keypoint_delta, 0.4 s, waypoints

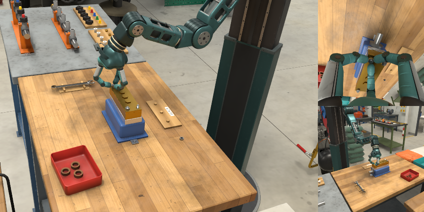R -100 688 1138, 4 100 4, 97 -5 23, 16, tips 0 -16 136, 14 8 136, -14 8 136. Base. Camera 807, 5 55 83, 100 -9 0

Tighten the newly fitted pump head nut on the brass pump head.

R500500500505500501494501499t500504500i497498500m503499500 B500500500
